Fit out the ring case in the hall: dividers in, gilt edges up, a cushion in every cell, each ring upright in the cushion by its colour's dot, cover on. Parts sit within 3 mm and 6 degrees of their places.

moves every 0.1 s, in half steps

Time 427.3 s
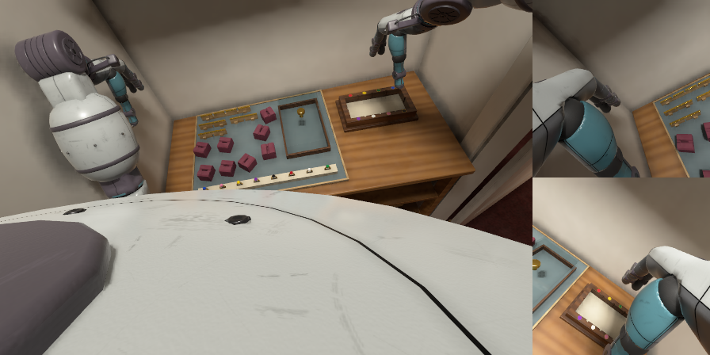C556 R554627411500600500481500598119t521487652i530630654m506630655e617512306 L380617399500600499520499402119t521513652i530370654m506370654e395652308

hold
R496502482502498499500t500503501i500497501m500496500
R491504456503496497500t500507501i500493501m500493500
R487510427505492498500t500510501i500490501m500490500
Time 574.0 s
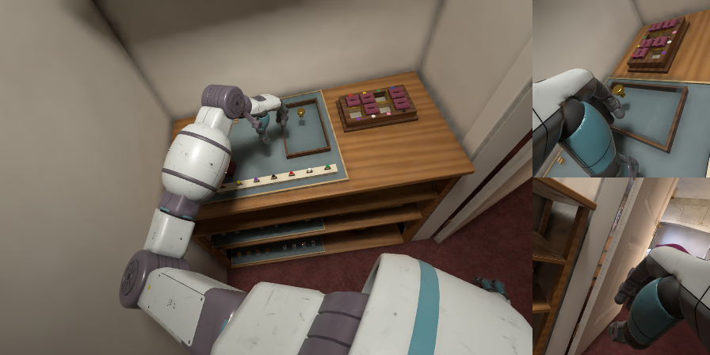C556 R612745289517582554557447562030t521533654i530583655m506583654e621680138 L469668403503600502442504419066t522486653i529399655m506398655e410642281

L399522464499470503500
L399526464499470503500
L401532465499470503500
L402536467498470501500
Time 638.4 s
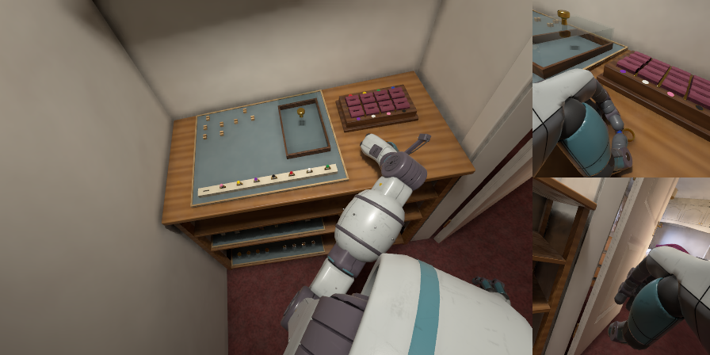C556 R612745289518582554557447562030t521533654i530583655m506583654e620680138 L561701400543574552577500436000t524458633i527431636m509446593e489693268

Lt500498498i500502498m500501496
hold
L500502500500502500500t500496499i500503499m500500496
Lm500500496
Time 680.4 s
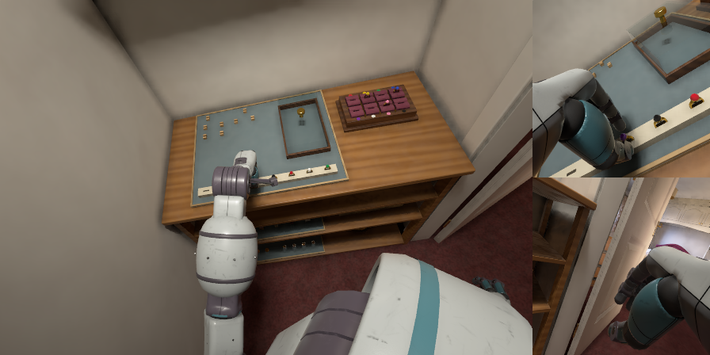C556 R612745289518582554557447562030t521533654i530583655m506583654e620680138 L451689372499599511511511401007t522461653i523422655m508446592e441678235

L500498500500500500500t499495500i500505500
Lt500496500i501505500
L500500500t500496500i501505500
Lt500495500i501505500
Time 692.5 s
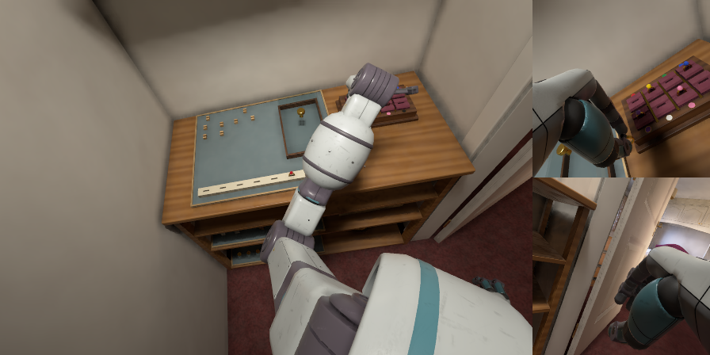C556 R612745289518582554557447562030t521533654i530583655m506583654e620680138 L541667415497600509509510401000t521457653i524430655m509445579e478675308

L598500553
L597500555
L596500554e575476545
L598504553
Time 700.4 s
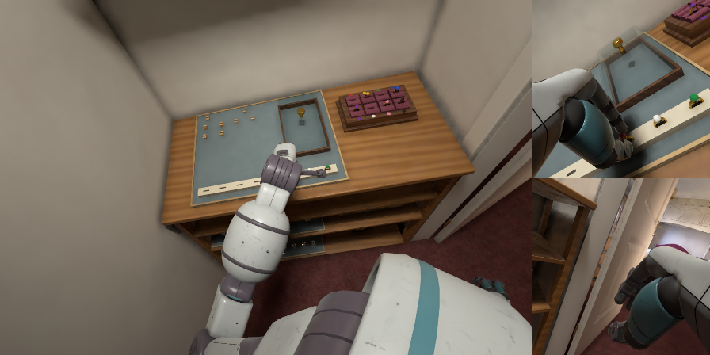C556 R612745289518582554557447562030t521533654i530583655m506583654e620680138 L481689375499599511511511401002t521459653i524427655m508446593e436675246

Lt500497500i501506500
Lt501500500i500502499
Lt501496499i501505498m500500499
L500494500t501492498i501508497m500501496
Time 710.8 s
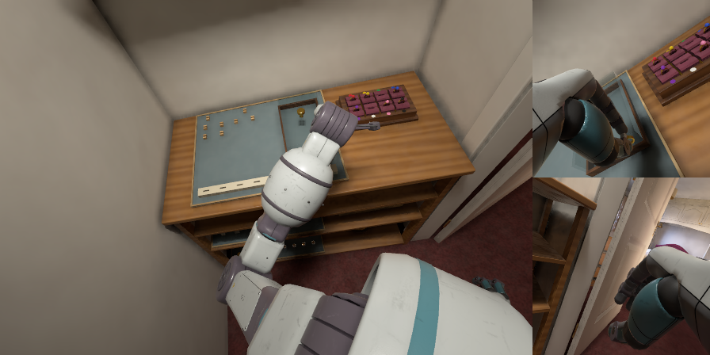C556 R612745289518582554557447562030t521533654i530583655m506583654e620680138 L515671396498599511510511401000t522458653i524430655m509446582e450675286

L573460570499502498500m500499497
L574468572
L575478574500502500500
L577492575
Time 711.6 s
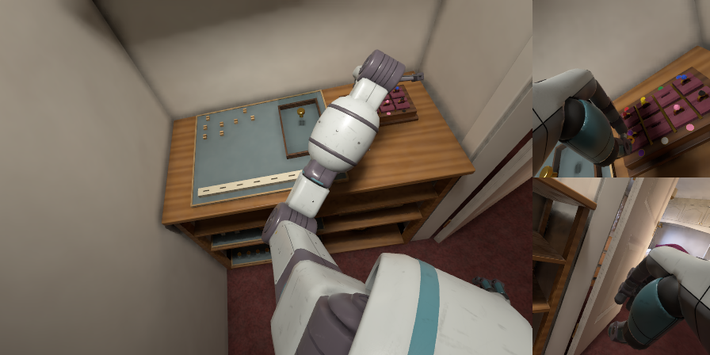C556 R612745289518582554557447562030t521533654i530583655m506583654e620680138 L547670426498600508508508401000t522458653i525430655m509445579e480669317

L561552558502502499500
L546548543
L530536528
L512522512
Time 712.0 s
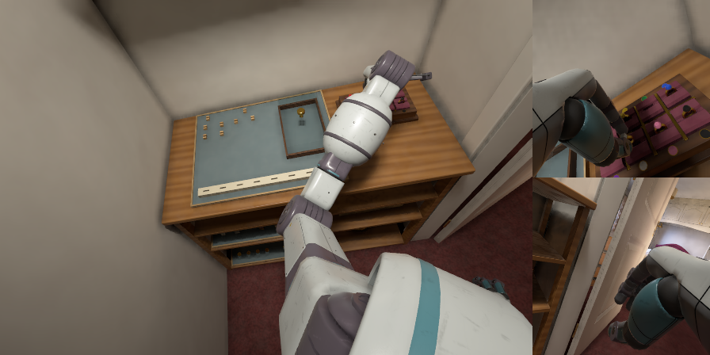C556 R612745289518582554557447562030t521533654i530583655m506583654e620680138 L556678435498600508508508401000t522458653i525430655m509445579e490668321

hold
L499504498
hold
hold
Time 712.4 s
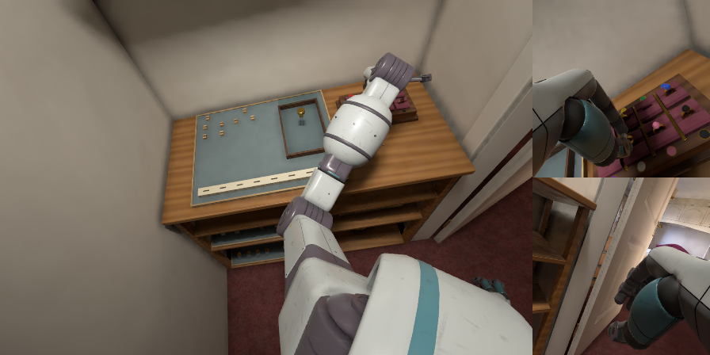C556 R612745289518582554557447562030t521533654i530583655m506583654e620680138 L556679435498600509508509401000t521458653i525430655m509445579e490668321

hold
hold
L498502501498502496500
hold
L496502502498504496500
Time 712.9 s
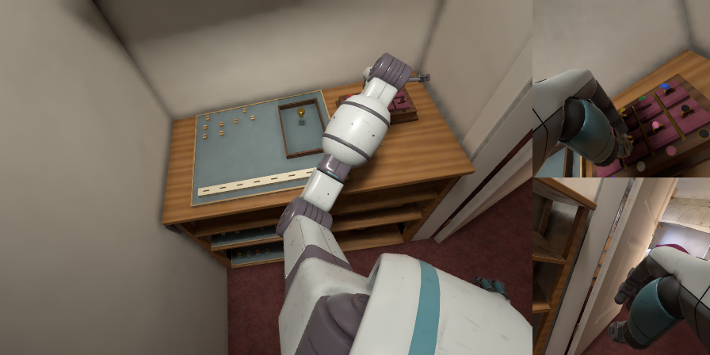C556 R612745289518582554557447562030t521533654i530583655m506583654e620680138 L556679435500600508507508401000t521458653i525430655m509445579e490668320

L498504501497504497500
L498504501496504495500
L500504500
L500506500
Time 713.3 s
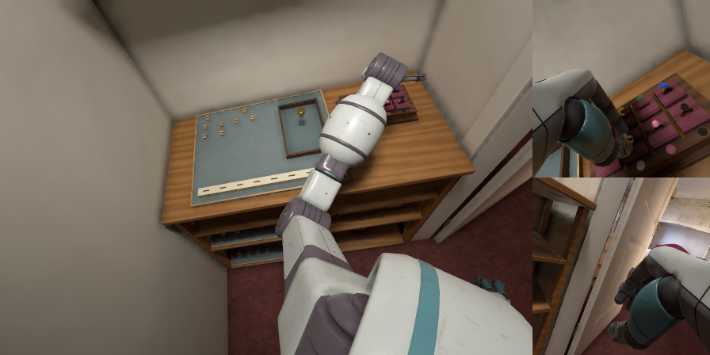C556 R612745289518582554557447562030t521533654i530583655m506583654e620680138 L555680435502600506504506400000t521458653i525430655m509445579e489668320

L500510500
L500510500
L500510500
L500508500
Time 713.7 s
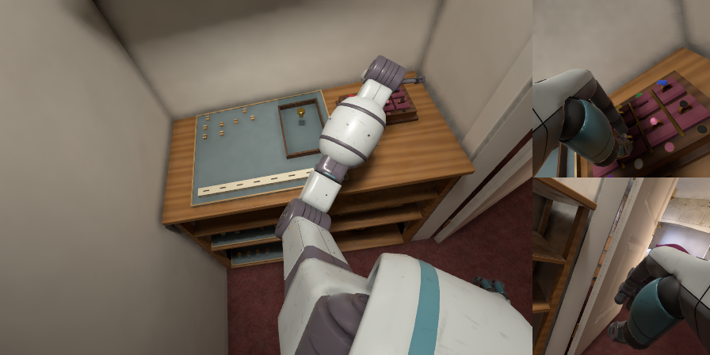C556 R612745289518582554557447562030t521533654i530583655m506583654e620680138 L555682435502600506504506400000t521458653i525430655m509445579e489669320

L500506500
hold
hold
Lt501496499i501503499
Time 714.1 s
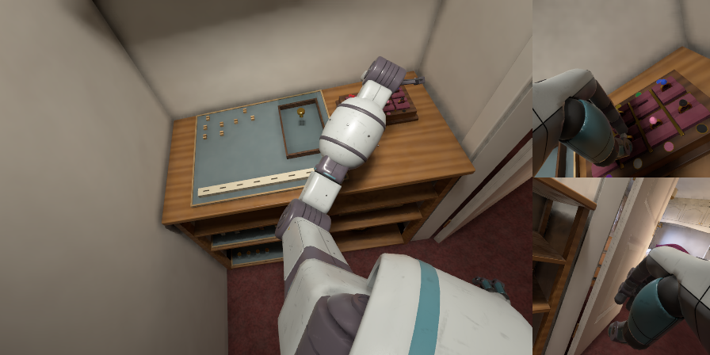C556 R612745289518582554557447562030t521533654i530583655m506583654e620680138 L555683435502600506504506400000t522458653i525430655m509445579e489669319

Lt499500500i500501500
Lt500501500i500499500
L500500500t500501500
Lt500501500i500499500
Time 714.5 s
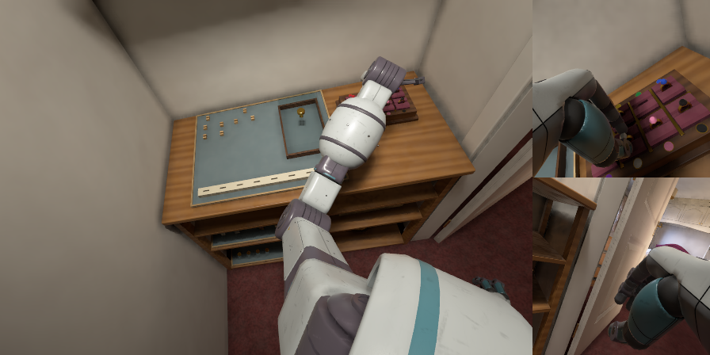C556 R612745289518582554557447562030t521533654i530583655m506583654e620680138 L555683435502600506504506400002t521459653i525428655m509445579e489669319

L500500500t500501500
Lt500505500i499494500m500500501
L499496498t500507500i498492500m500501506
L495478494t500505500i499493500m500501505
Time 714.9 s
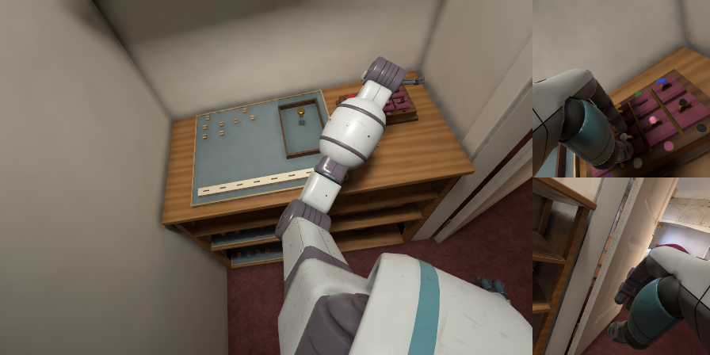C556 R612745289518582554557447562030t521533654i530583655m506583654e620680138 L555683435502600506504506400009t521464653i524423655m509445581e489669319

L488458483t500501500m500503506
L469452459501498502500m500500507e464500492
L449456435
L436466419501498502500m500498505
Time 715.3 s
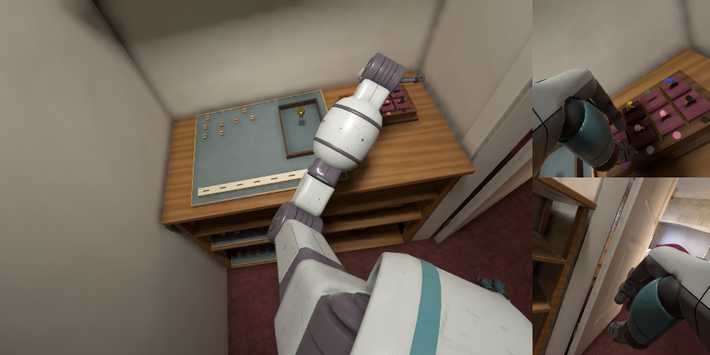C556 R612745289518582554557447562030t521533654i530583655m506583654e620680138 L549674427502600507505507400011t521465653i523420655m509446590e482670317

L435472413501498502500
L432484412501496502500
L432492412
L432504410499498503500
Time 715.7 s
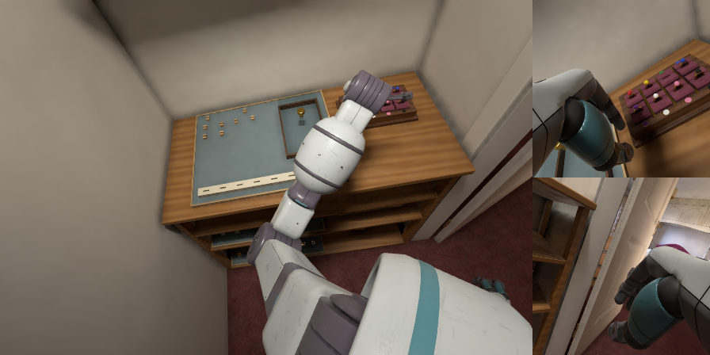C556 R612745289518582554557447562030t521533654i530583655m506583654e620680138 L535669409501600510507509401012t521465653i523420655m509445593e468674304

L432512410499498503500e426512423
L434524411501496502500e427510414
L436534415
L438544420499498503500
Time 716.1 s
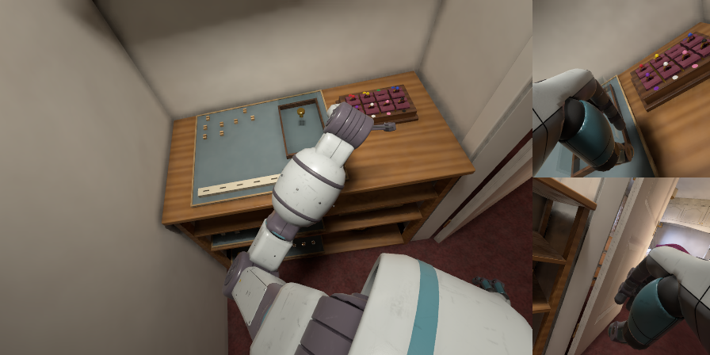C556 R612745289518582554557447562030t521533654i530583655m506583654e620680138 L521673390500599511509511401012t521465653i523420655m509445593e452677286

L443548427499498503500
L458540444
L472530462501498502500
L486516482
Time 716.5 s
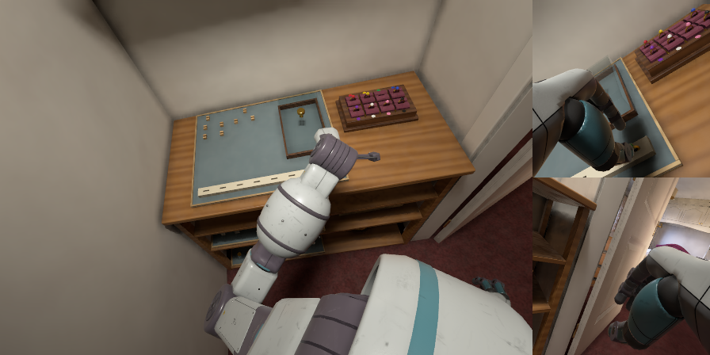C556 R612745289518582554557447562030t521533654i530583655m506583654e620680138 L512681378499599512510512401012t521465653i523420655m509445593e444678268

hold
hold
hold
L500516504
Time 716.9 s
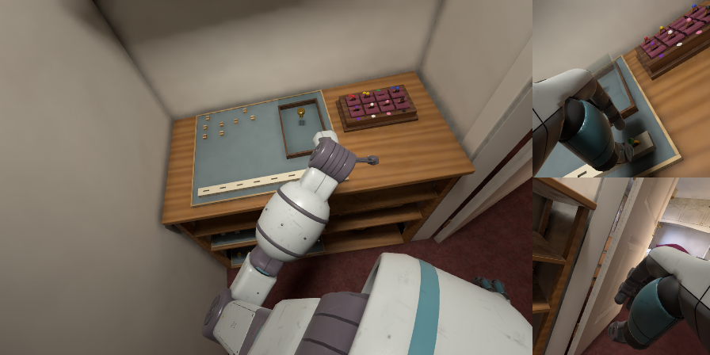C556 R612745289518582554557447562030t521533654i530583655m506583654e620680138 L511682377499599512510512401012t521465653i523420655m509445593e443678267

L501530506497500499500
L500536504
L499528503
L498516501
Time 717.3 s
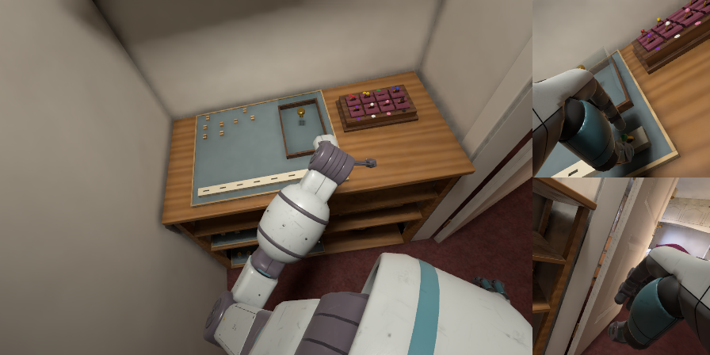C556 R612745289518582554557447562030t521533654i530583655m506583654e620680138 L511688378499599510510510401012t521465653i523420655m509445593e444678265

L500506500
hold
hold
L501498502503498501500t500497500i500503500
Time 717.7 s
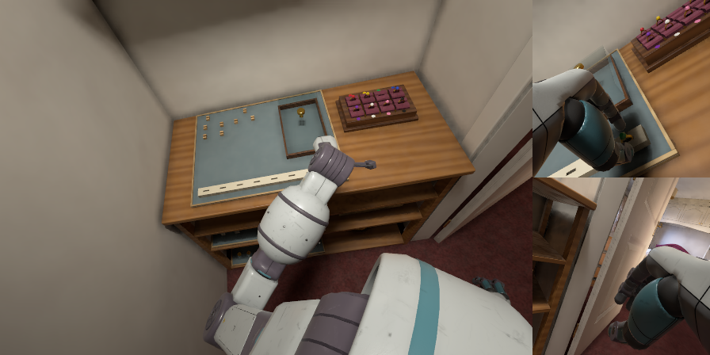C556 R612745289518582554557447562030t521533654i530583655m506583654e620680138 L511689378499599510510511401012t521465653i523420655m509445593e444678264

Lt500494500i500506500
Li500506500
Lt500495500i501507500
Lt500495500i501507500
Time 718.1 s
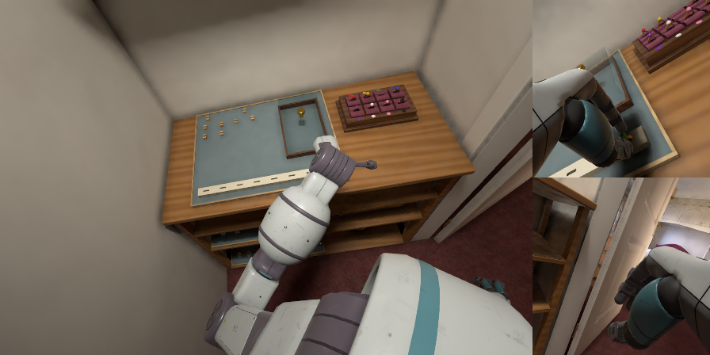C556 R612745289518582554557447562030t521533654i530583655m506583654e620680138 L511689378499599512511512401002t521459654i524426655m509445593e444679264

Lt500495500i501507500
Lt500498499i500504499
L500498500t501494498i501507497m500500498
L500494500t501491497i501509496m500501496
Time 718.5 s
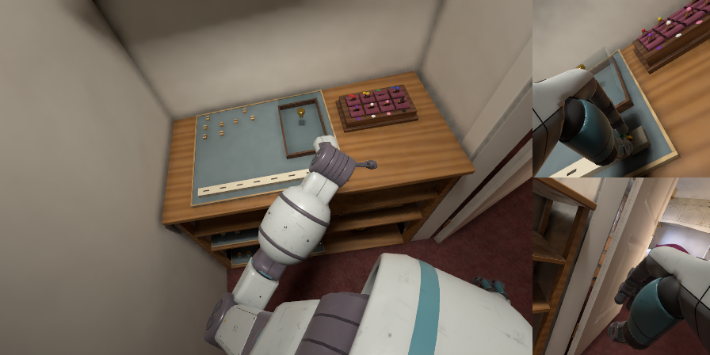C556 R612745289518582554557447562030t521533654i530583655m506583654e620680138 L511689378499599512511512401000t521458654i524429656m509445592e444679264

L500488500i501508497
L500480500t501490497i501509497m500500496e491494510
L501474502m500500496
L511468515m500500496
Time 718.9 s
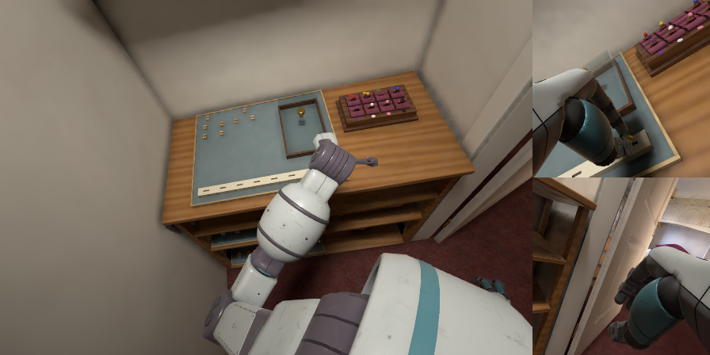C556 R612745289518582554557447562030t521533654i530583655m506583654e620680138 L511685379499599512511512401000t521457653i524430655m509446587e444678266

L525464532m500500496
L540456550500502500500
L550450563m500500496
L556452571
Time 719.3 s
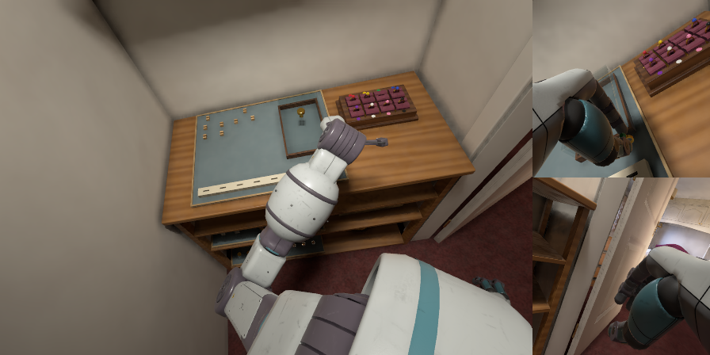C556 R612745289518582554557447562030t521533654i530583655m506583654e620680138 L519676388499599512511512401000t521457653i524430655m509446582e451678282

L558458575
L560466576498502501500m500499498e559484594
L563472577e561480587
L564482579e562480575
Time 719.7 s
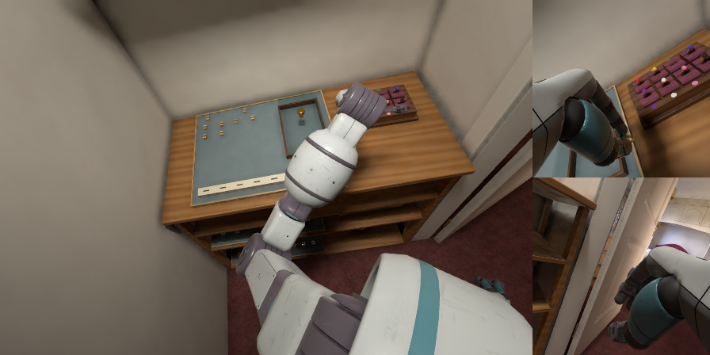C556 R612745289518582554557447562030t521533654i530583655m506583654e620680138 L531669404498599510510510401000t521457653i524430655m509445579e464674302

L564488581
L564498581
L564502581502502499500
L564506581
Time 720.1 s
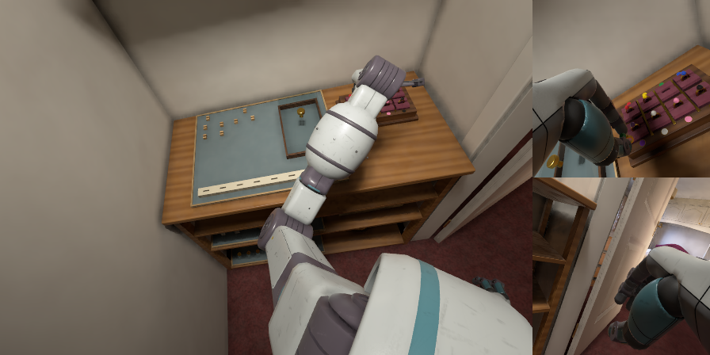C556 R612745289518582554557447562030t521533654i530583655m506583654e620680138 L545667421498600510509510401000t521457653i524430655m509445579e479670316

L564510579
L564518579
L563526577502502499500
L557536573
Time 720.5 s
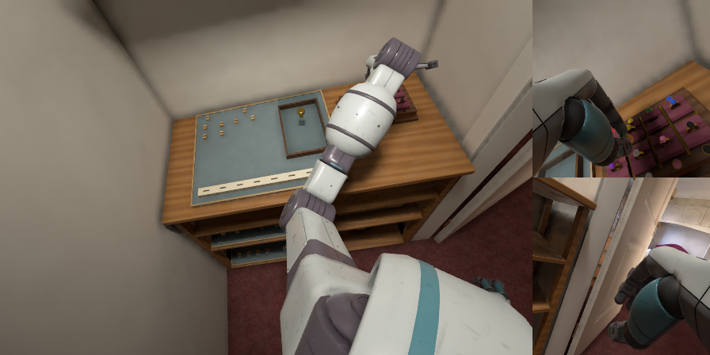C556 R612745289518582554557447562030t521533654i530583655m506583654e620680138 L558671438498600509509509401000t521457653i524430655m509445579e494664326

L553542564e547480527
L539540548
L525530532
L511518515
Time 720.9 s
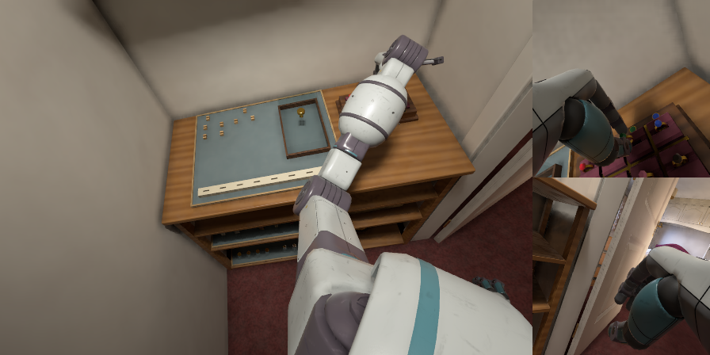C556 R612745289518582554557447562030t521533654i530583655m506583654e620680138 L567678449498600509508509401000t521457653i524430655m509445579e503660331

hold
hold
hold
hold
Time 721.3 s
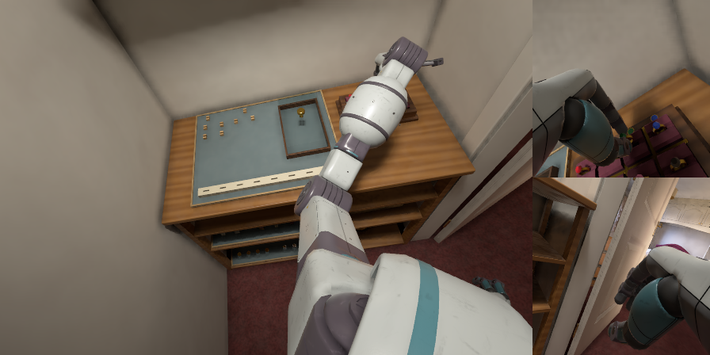C556 R612745289518582554557447562030t521533654i530583655m506583654e620680138 L568679450498599510508510401000t521457653i524430655m509445579e503661330

L500502500
L500504500497498499500
L499504498496496500500
L501502497496496500500
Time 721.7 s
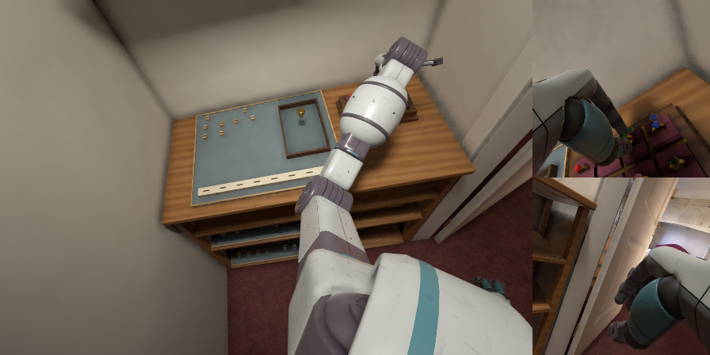C556 R612745289518582554557447562030t521533654i530583655m506583654e620680138 L567680450498600509509509401000t521457653i524430655m509445579e504660330

L502504499t502490498m500499499
L500508500
L500510500
L500510500
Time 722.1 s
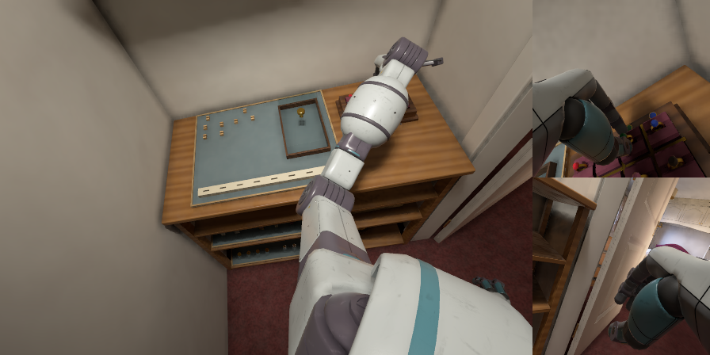C556 R612745289518582554557447562030t521533654i530583655m506583654e620680138 L568681449498600508510508401000t521457654i524430655m509444578e504660330

L500510500
L500510500
L500510500
L500508500
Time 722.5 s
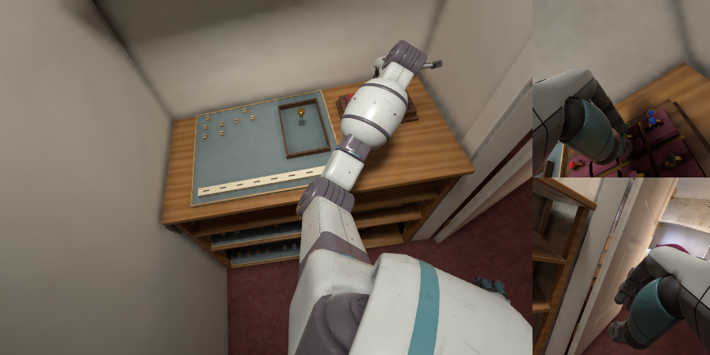C556 R612745289518582554557447562030t521533654i530583655m506583654e620680138 L568683449498600508510508401000t521457654i524430655m509444578e504661330

hold
hold
L500502500t501495499i501504499
Lt500501500i500501500
L500500500i500499500
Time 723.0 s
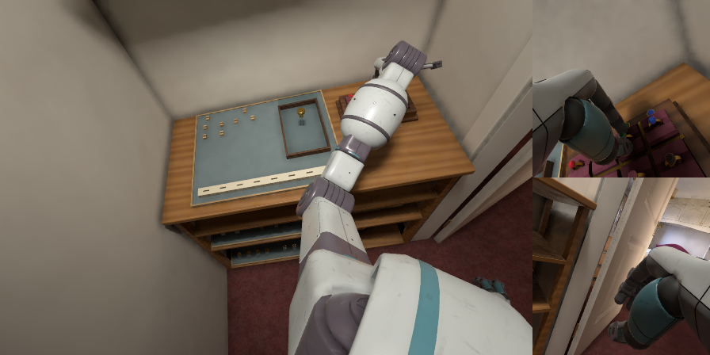C556 R612745289518582554557447562030t521533654i530583655m506583654e620680138 L568683449498600508510508401001t521458654i524428655m509444578e504661330

Lt500501500
Lt500501500
Lt500501500i500499500
Lt500505500i499495500m500500501
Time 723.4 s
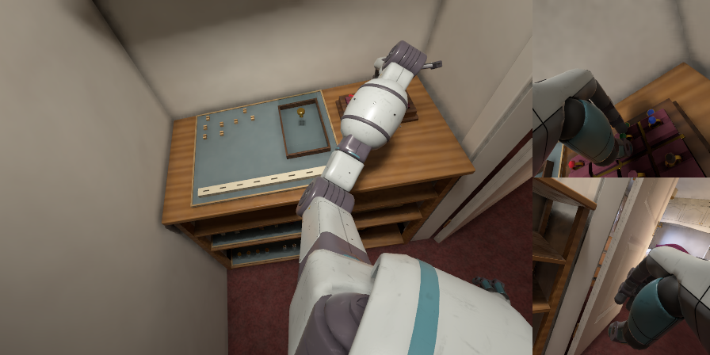C556 R612745289518582554557447562030t521533654i530583655m506583654e620680138 L568683449498600508510508401003t521459654i524427655m509444578e504661330

L500496500t501508499i499490499m500500502
L493476499t500505499i499493499m500502509
L480456494m500502510
L448458482t500499500m500500506
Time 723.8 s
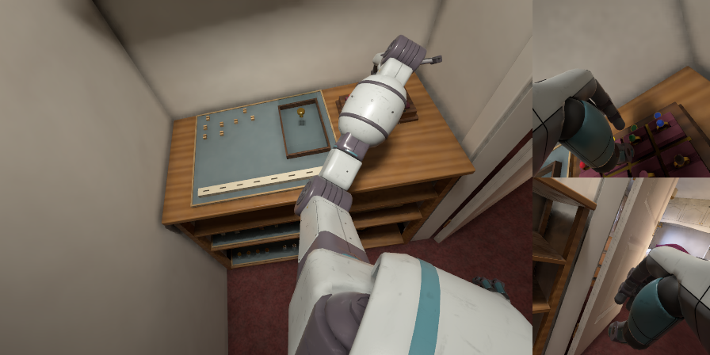C556 R612745289518582554557447562030t521533654i530583655m506583654e620680138 L565677448499600508510508401012t521465653i523419654m509446587e503661330

L417476471m500498504
L398490467m500501504
L400496468m500501504
L421502476m500500502
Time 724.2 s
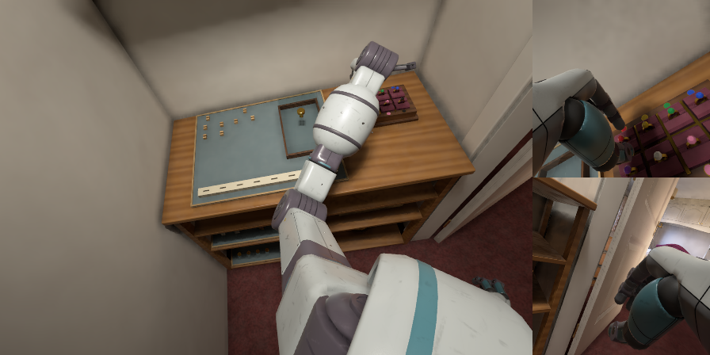C556 R611745289518582554557447562030t521533654i530583655m506583654e620680138 L545675442499600508510509401011t522464653i523419654m509446592e488664325

L447502484m499499501e451502484
L474502492
Lm500500501
hold
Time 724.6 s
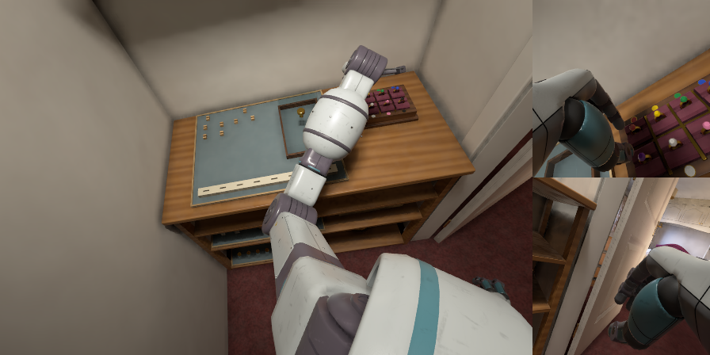C556 R612745289518582554557447562030t521533654i530583655m506583654e620680138 L540675440499600508510508401011t522464653i523419654m508445593e481665322

hold
Li500500501
Lt500505501i500493502m499500505
Lt499520503i499477503m498494527
Lt499537502i506464501m498466552
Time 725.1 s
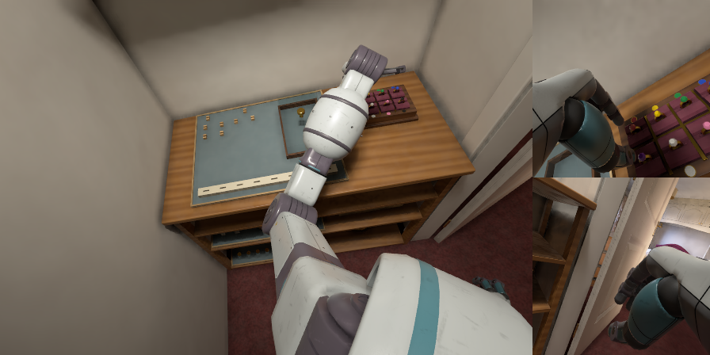C556 R612745289518582554557447562030t521533654i530583655m506583654e620680138 L540675440498600508510508401033t521477656i523403658m507444612e481665323

Lt500539498i506466498m501437552
Lt501530496i509475496m502435531
Lm501462508
Lm501481500
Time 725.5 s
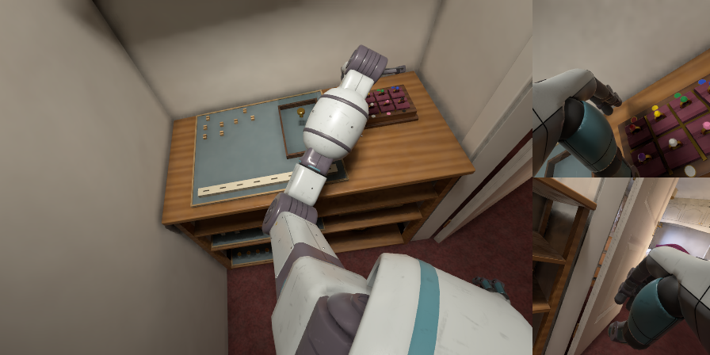C556 R612745289518582554557447562030t521533654i530583655m506583654e620680138 L540675440498600508510508401119t522513652i533371654m509376655e481665323

hold
hold
hold
L476490495499494498500t500492502i500503501m500504500
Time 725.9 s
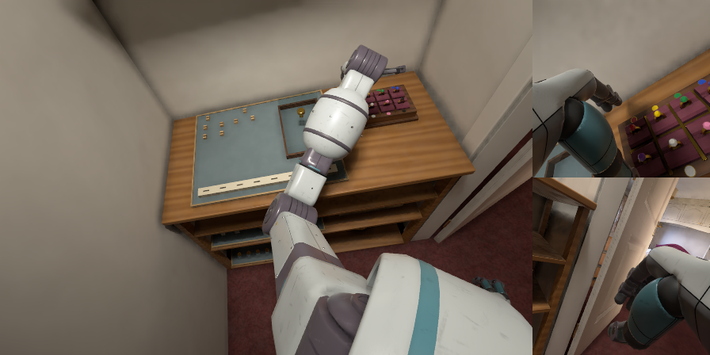C556 R612745289518582554557447562030t521533654i530583655m506583654e620680138 L540675440499600508511508401119t522514652i533371654m509370655e481665323

L451482489499486498500t500488502i500507501m500507500
L429474483497478499500t500487501i500510501m500510500
L419474479497470499500t500489500i501510500m500510500
L422474482497466499500t499491499i501509499m500511500
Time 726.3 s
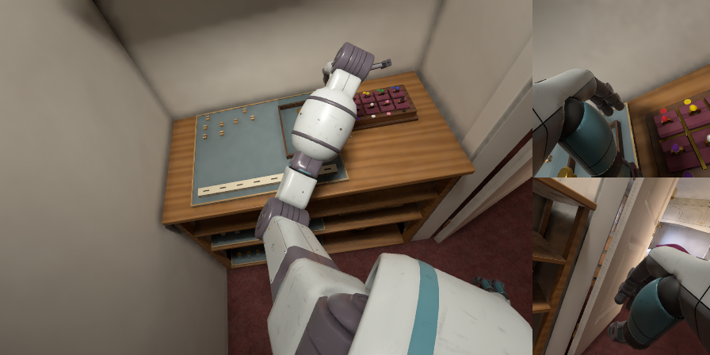C556 R612745289518582554557447562030t521533654i530583655m506583654e620680138 L524669437499600507529507404094t522498654i534384655m509382655e476665320

L434482485498464501500t499491500i500509500m500511500
L449490490496464502500t500490500i500510500m500511500
L457498491496464502500t500489500i500510500m500511500
L449502488496464500500t500490500i500510500m500511500
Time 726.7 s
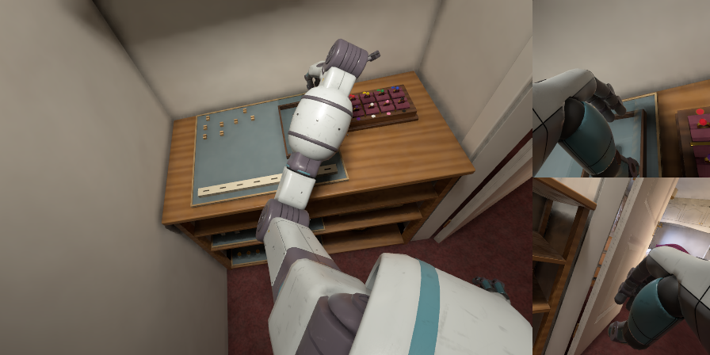C556 R612745289518582554557447562030t521533654i530583655m506583654e620680138 L513667434498600505552505415068t521485653i534396655m509396655e476666320

L434504484496464500500t500491500i500510500m500511500
L420504483496466502500t500491500i500510500m500511500
L418504482498470501500t500492500i500511500m500511500e471500489
L434504485498480501500t500492500i500506500m500505500
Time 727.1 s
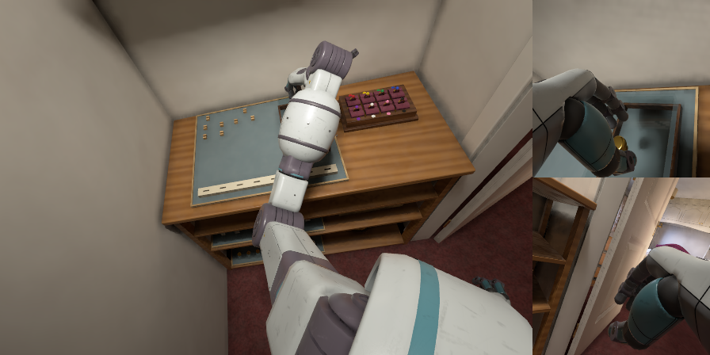C556 R612745289518582554557447562030t521533654i530583655m506583654e620680138 L497668430498600503571503429044t521475653i534409655m509410655e473667318

L456504489t500498500i500506500m500505500
L478502495t500497500
Lt500499499i500503499m500502499
Lt501494499i500504499m500504499
